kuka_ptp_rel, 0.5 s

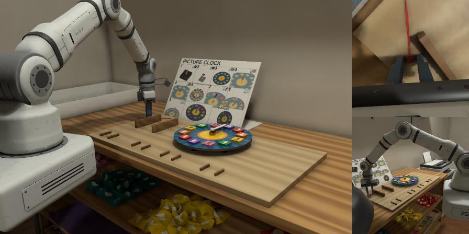R joints -4 58 75 0 47 57, 715 46 834, 0 0 -100, -79 -61 0, 24. Torso joints 533. Base. Camera -443 -612 1201, 88 40 -27, 41 -91 -3

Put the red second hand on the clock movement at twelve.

PTP_REL {A1 -0.04, A2 0.25, A3 -0.21, A4 -0.01, A5 -0.01, A6 0.04}
GRIP(6.0)
